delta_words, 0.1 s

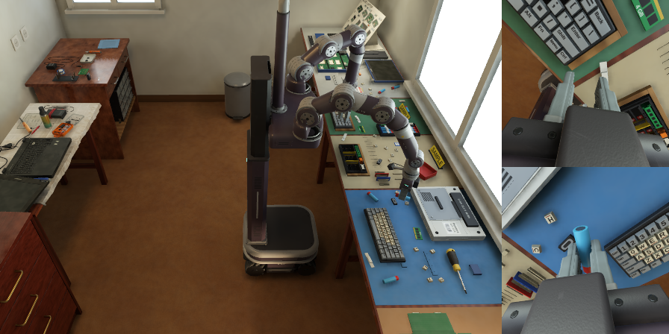R 704 1336 1319, 1 100 0, -47 1 -88, 17. L 539 1338 1945, 0 100 0, 70 0 -71, 31. Base. Camera 1435, 0 66 75, 100 0 0

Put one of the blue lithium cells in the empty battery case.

R left 28 up 4 away 61 ccw 20 tipleft 1 close 17 L right 0 B500500500
